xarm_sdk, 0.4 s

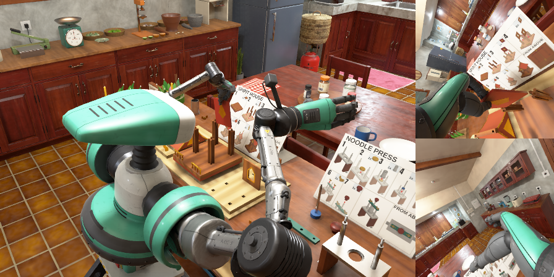R 478 -233 597, 90 38 -20, 43 -86 29, 96, tips 15 -12 123, 21 106 124, 4 106 125, -13 107 122, -28 104 102. L 640 430 310, -2 32 -95, -98 -18 -4, 2, tips 15 -36 125, 24 -51 126, 6 -54 124, -10 -43 56, -22 -42 51. Base. Camera -274 -742 986, 50 70 -51, 82 -58 0
right.set_servo_cartesian([477.7, -233.0, 597.5, 124.8, -69.2, 79.9])
right.set_gripper_position(850)
right.move_thumb(14.9, -12.0, 123.1)
right.move_index(21.1, 105.6, 124.2)
right.move_middle(3.9, 106.3, 125.3)
right.move_ring(-12.5, 106.7, 121.6)
right.move_little(-28.1, 104.4, 102.2)
left.set_servo_cartesian([639.6, 429.8, 310.1, -177.3, 18.7, -78.5])
left.set_gripper_position(14)
left.move_thumb(15.3, -35.8, 124.9)
left.move_index(24.0, -51.1, 125.9)
left.move_middle(5.8, -53.7, 124.5)
left.move_ring(-10.0, -42.9, 55.6)
left.move_little(-21.9, -41.9, 50.8)
base.move(0.0, 0.0, 0.0)

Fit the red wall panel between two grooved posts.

right.set_servo_cartesian([477.6, -233.2, 597.4, 124.8, -69.3, 79.8])
left.set_servo_cartesian([634.9, 427.8, 305.6, -176.5, 21.9, -78.2])
left.set_gripper_position(0)
left.move_thumb(19.5, -48.0, 120.9)
left.move_index(23.1, -48.5, 123.9)
left.move_middle(5.6, -49.3, 122.6)
left.move_ring(-10.2, -42.3, 56.1)
left.move_little(-21.5, -41.9, 50.8)
